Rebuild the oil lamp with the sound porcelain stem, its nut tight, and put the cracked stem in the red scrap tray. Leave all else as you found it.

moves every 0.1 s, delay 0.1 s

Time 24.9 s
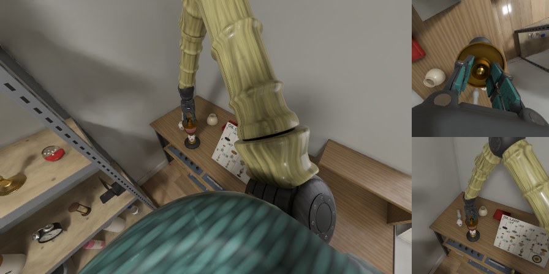C550 R474651419500600500402500482038e503491363 E461550

R501466507
R502471519
R503481532
R504497544
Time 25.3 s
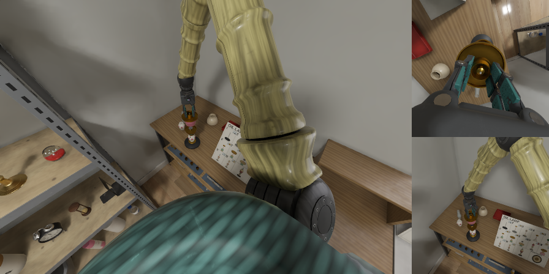C550 R475639430500600500402500482038e508487362 E461550

R505509550
R506518550
R506523547
R505528544
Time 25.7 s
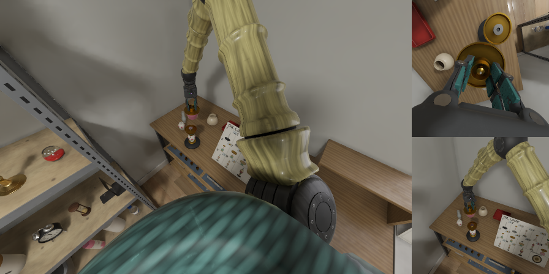C550 R477647448500600499402500482038e509501373 E461550

R504531542
R503535540
R504538537
R504541533
